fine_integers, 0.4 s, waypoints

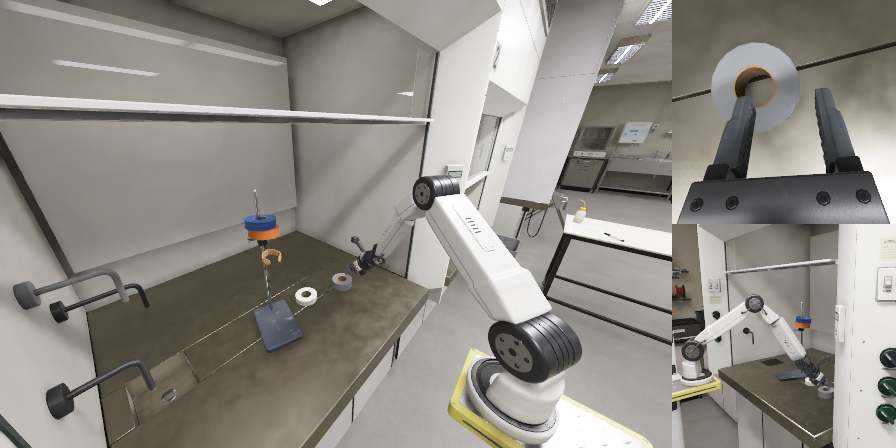R 653 -241 937, 70 -10 -71, -15 -99 0, 42. Camera 171 410 1483, 61 -69 -39, -75 -66 0
65333,-24081,93723,28485,-2143,11726,4171

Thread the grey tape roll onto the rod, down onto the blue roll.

67681,-24390,89633,28479,-2140,11743,4171
